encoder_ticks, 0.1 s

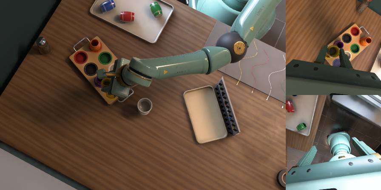R joints 131 11 -94 101 -96 104 -124, 412 17 230, 0 0 -100, 0 -100 0, 110. L joints 83 50 -49 53 103 -88 1, 691 482 110, 47 -17 -86, -34 -94 0, 37. Torso joints 225. Camera 680 843 1324, -8 -24 -97, -99 16 4
3533,2170,980,3202,954,3235,638,110,2991,2622,1492,2653,3216,1045,2061,37,225

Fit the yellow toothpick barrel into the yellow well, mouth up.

3533,2170,980,3202,954,3235,638,110,2959,2631,1501,2643,3214,1075,2024,27,225
